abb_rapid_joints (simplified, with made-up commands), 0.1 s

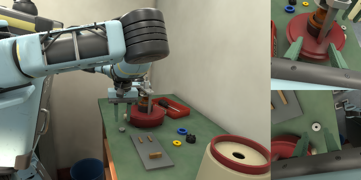R joints 118 18 -113 115 -85 68 7, 359 -43 61, 0 0 -100, -100 7 0, 36. L joints 72 44 -69 88 -52 57 -75, 488 105 66, -7 -89 -45, -100 8 0, 59. Torso joints 490. Base. Camera 221 -726 399, 25 92 -30, 97 -25 3
T_ROB_R: MoveAbsJ [118.1,18.2,-112.9,115.0,-85.0,67.9,6.9], v10, fine, tool0;
T_ROB_R: g_MoveTo 35.7;
T_ROB_L: MoveAbsJ [72.1,44.5,-68.9,88.1,-52.4,57.2,-75.2], v10, fine, tool0;
T_ROB_L: g_MoveTo 59.5;
Set_torso [490.4];
Set_base [0.0,0.0,0.0];

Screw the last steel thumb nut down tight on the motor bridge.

T_ROB_R: MoveAbsJ [117.3,17.9,-113.2,114.6,-85.9,67.7,2.8], v100, fine, tool0;
T_ROB_L: MoveAbsJ [71.9,44.4,-69.4,88.0,-53.5,56.9,-75.6], v80, fine, tool0;
Set_base [0.0,0.1,0.0];
